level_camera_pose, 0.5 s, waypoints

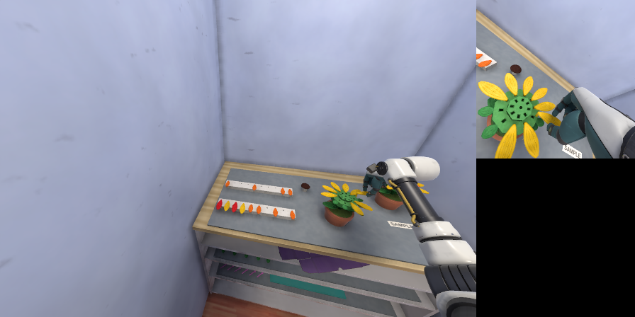R 550 478 501, 0 100 0, 20 0 98, 7, tips 15 31 124, 15 62 125, 7 45 66, -10 42 59, -21 40 54. Base. Head -10 31. Camera 678, 0 53 85, 100 0 0
R637619375500600500520500598007t500500500i500500500m500500500r500500500l500500500 B500500500 E500500

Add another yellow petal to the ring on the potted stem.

R637621375500600500520500598000t500504499i500497499m500499501r500500499
